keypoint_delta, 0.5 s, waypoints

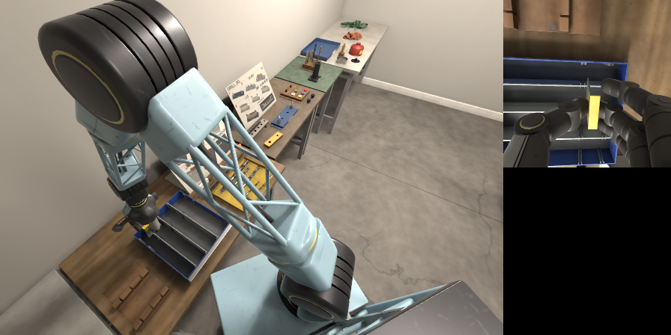R -395 779 340, -13 99 -5, -84 -8 54, 0, tips 0 -8 175, 30 27 178, 0 11 176, -30 27 178. Camera 942, 0 78 63, 100 0 0

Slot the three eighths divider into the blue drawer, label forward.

R482528495513496476513500476t500515492i500500500m500484492r500500500
